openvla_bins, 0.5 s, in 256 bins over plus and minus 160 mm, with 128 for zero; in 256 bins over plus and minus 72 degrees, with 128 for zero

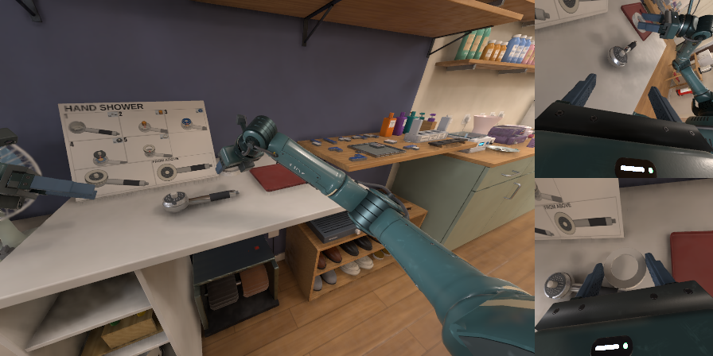R -116 -36 565, -48 29 83, 78 -28 55, 72. L -377 29 373, 75 22 63, 66 -16 -73, 92. Base. Head -20 26. Camera 304, 0 -90 -45

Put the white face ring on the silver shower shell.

57 151 81 128 118 123 153 128 128 128 128 128 128 213 128 128 128 128 128
